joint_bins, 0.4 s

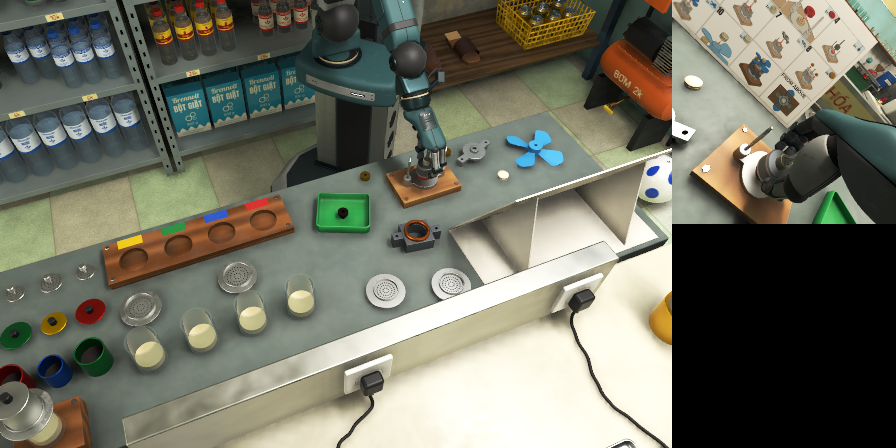R joints -47 10 120 14 -1, 392 376 875, 0 -1 -100, 67 74 -1, 39, tips 16 19 125, 24 74 126, 7 74 125. Torso joints 470. Base. Camera 1287 560 1784, -56 -26 -79, -42 91 0

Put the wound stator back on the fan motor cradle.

128 124 125 135 128 139 128 124 128 128 133 128 128 133 128 128 128 128 128
